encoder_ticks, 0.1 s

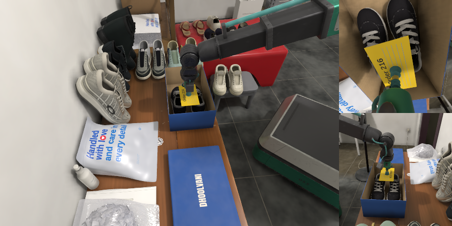R joints -39 73 125 125 0 -73 86, 591 441 525, 0 0 -100, -73 -68 0, 0. Torso joints 432. Camera 238 917 1101, 46 -46 -76, -75 -66 -6
1603,2877,125,125,2050,1219,3028,0,432

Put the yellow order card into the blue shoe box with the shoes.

1603,2862,128,128,2050,1235,3028,0,433
